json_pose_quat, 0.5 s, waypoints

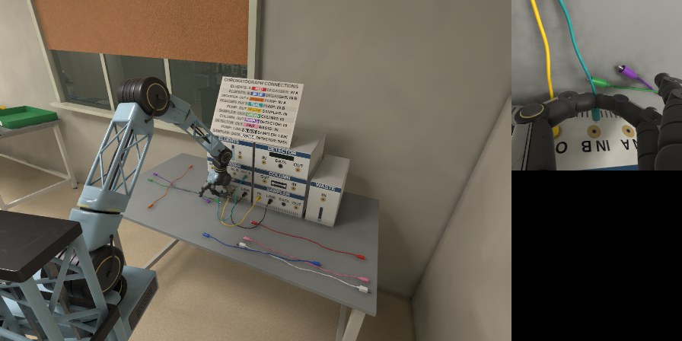R 765 -145 42, 19 11 -97, 12 98 14, 0, tips 0 -13 158, 30 93 177, 0 6 161, -30 93 177. Base. Camera -340 -492 774, 88 13 -45, 16 -99 4
{"arm": {"position": [0.765, -0.145, 0.042], "rotation": [0.093, 0.064, 0.992, 0.063], "gripper": 0.000, "thumb": [0.000, -0.013, 0.158], "index": [0.030, 0.093, 0.177], "middle": [0.000, 0.006, 0.161], "ring": [-0.030, 0.093, 0.177]}, "base": [0.000, 0.000, 0.000]}

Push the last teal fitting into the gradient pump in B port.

{"arm": {"position": [0.775, -0.150, 0.045], "rotation": [0.098, 0.064, 0.991, 0.066], "thumb": [0.000, -0.005, 0.153], "index": [0.030, 0.094, 0.177], "middle": [0.000, -0.008, 0.152], "ring": [-0.030, 0.094, 0.177]}}
